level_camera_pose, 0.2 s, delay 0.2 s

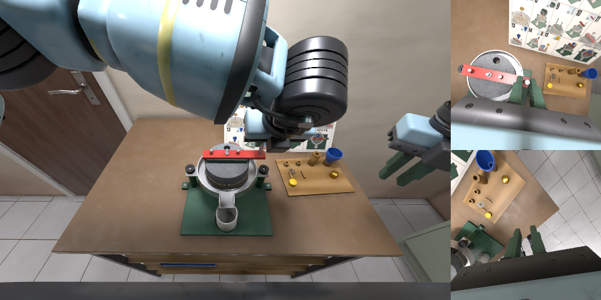R 344 275 185, 1 100 0, 85 -1 -53, 20. L 90 263 273, -1 87 49, 100 1 0, 15. Base. Head 0 47. Camera 478, 0 73 68, 100 0 0
R586569296501600500585499447020 L522566318499587549600501500015 B500500500 E500500

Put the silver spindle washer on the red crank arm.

R585570298499600502590502457020 L522564318499587549600501500024 E500499
